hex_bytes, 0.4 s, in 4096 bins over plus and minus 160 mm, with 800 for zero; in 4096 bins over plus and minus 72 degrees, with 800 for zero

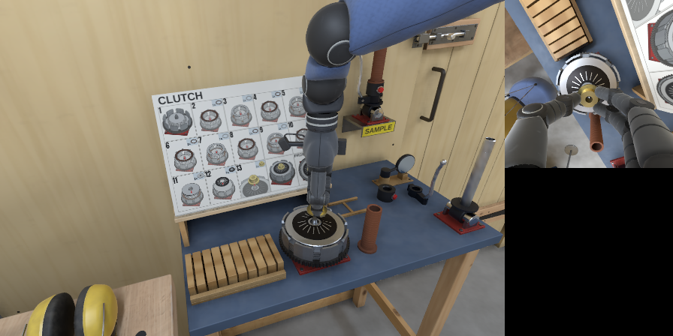R 124 390 514, 0 100 -3, 25 3 97, 22, tips 0 -25 176, 15 20 178, -15 19 178. Base. Camera 535, -3 50 87, 100 6 0

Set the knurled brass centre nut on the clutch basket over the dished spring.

81B7DB8748048057B7F37800800800800800800800800800800800800
